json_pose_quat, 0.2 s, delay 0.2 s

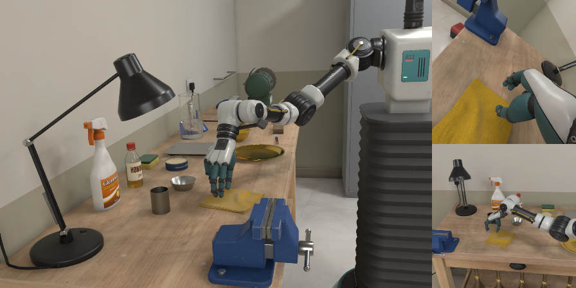R 569 -590 937, 2 0 -100, 98 -18 2, 46, tips 15 35 125, 21 96 125, 4 96 126, -10 41 66, -22 39 59. Camera 1642 -343 1362, -94 -24 -26, -23 97 -6
{"arm": {"position": [0.569, -0.590, 0.937], "rotation": [0.005, 0.768, 0.640, 0.006], "gripper": 0.046, "thumb": [0.015, 0.035, 0.125], "index": [0.021, 0.096, 0.125], "middle": [0.004, 0.096, 0.126], "ring": [-0.010, 0.041, 0.066], "little": [-0.022, 0.039, 0.059]}}

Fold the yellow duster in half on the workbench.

{"arm": {"position": [0.567, -0.594, 0.916], "rotation": [0.013, 0.795, 0.606, 0.010], "little": [-0.021, 0.039, 0.058]}}
